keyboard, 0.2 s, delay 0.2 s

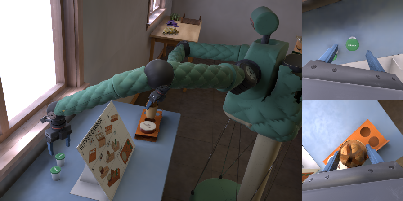R 83 823 1478, -32 92 25, 61 0 79, 74. L -357 870 1061, 0 100 0, 61 0 79, 82. Base. Camera 972, 5 47 88, 100 -10 0

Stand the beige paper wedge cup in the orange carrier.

R> d1 f14 x6 L> f1
